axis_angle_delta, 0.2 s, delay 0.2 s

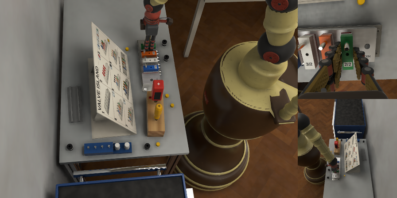R 440 -285 82, 1 0 -100, 0 -100 0, 21. Base. Camera 616 617 1280, -11 -45 -89, -99 10 7

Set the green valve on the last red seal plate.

position: -0.1 0.0 -1.0; rotation: 0.27 -0.88 0.39 0.3; gripper: 1.2
